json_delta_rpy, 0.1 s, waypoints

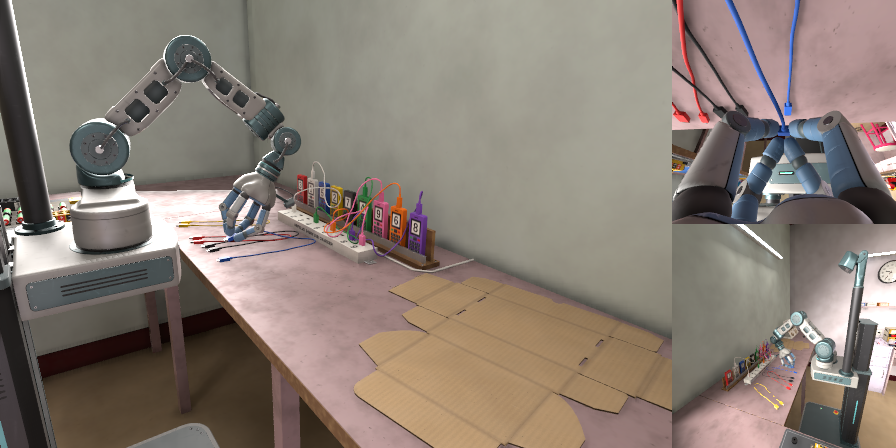R 330 85 70, -57 6 -82, -64 -65 41, 11, tips 0 -20 156, 20 0 156, 0 10 152, -9 0 152. Base. Camera -42 -921 416, 54 79 -30, 83 -56 1

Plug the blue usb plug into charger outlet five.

{"arm": {"position": {"x": 36.1, "y": -0.3, "z": 20.0}, "rotation": {"roll": -1.5, "pitch": -13.8, "yaw": 1.1}, "grip": 0.00, "thumb": {"thumb_x": 0.0, "thumb_y": 12.3, "thumb_z": -5.8}, "index": {"index_x": -19.1, "index_y": 0.0, "index_z": -10.1}, "middle": {"middle_x": 0.0, "middle_y": -9.9, "middle_z": -5.8}, "ring": {"ring_x": 11.5, "ring_y": 0.0, "ring_z": -7.0}}, "base": {"forward": -0.6, "left": 0.0, "turn_left": 0.0}}
